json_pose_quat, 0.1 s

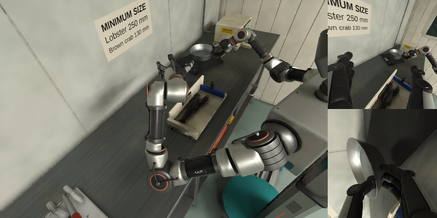R 776 -280 141, 62 38 -69, -59 -36 -73, 0, tips 0 -9 144, 23 4 145, 0 9 147, -23 4 145. L 555 236 389, 78 -59 -20, -58 -81 11, 126, tips 0 76 145, 23 -74 147, 0 -74 147, -23 -74 147. Base. Camera -8 663 864, 59 -35 -73, -59 -80 -9
{"right": {"position": [0.776, -0.280, 0.141], "rotation": [0.346, -0.800, 0.450, -0.193], "gripper": 0.000, "thumb": [0.000, -0.009, 0.144], "index": [0.023, 0.004, 0.145], "middle": [0.000, 0.009, 0.147], "ring": [-0.023, 0.004, 0.145]}, "left": {"position": [0.555, 0.236, 0.389], "rotation": [0.235, 0.749, -0.204, 0.586], "gripper": 0.126, "thumb": [0.000, 0.076, 0.145], "index": [0.023, -0.074, 0.147], "middle": [0.000, -0.074, 0.147], "ring": [-0.023, -0.074, 0.147]}, "base": [0.000, 0.000, 0.000]}

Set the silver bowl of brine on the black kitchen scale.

{"right": {"position": [0.807, -0.312, 0.116], "rotation": [0.343, -0.778, 0.481, -0.215], "thumb": [0.000, 0.017, 0.128], "index": [0.023, -0.007, 0.139], "middle": [0.000, -0.008, 0.139], "ring": [-0.023, -0.007, 0.139]}, "left": {"position": [0.554, 0.236, 0.389], "rotation": [0.235, 0.748, -0.204, 0.586]}}
